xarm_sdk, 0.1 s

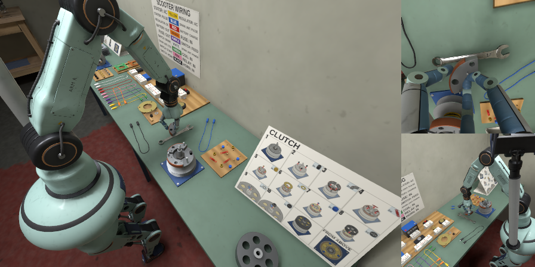R 404 70 82, 1 0 -100, 79 -62 0, 18, tips 0 -40 146, 5 0 148, -5 0 148. Base. Camera 109 -535 736, 41 55 -73, 79 -61 -2
arm.set_servo_cartesian([404.1, 69.5, 81.8, 179.9, -0.3, 51.9])
arm.set_gripper_position(106)
arm.move_thumb(0.0, -39.9, 146.3)
arm.move_index(5.3, 0.3, 147.5)
arm.move_middle(-5.2, 0.3, 147.6)
base.move(0.0, 0.0, 0.0)

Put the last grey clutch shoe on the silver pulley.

arm.set_servo_cartesian([400.1, 58.0, 90.9, 179.9, -0.3, 60.4])
arm.set_gripper_position(134)
arm.move_thumb(0.0, -30.2, 144.3)
arm.move_index(-11.5, -6.3, 136.9)
arm.move_middle(12.7, -6.9, 136.5)
base.move(-0.1, 0.0, 0.0)
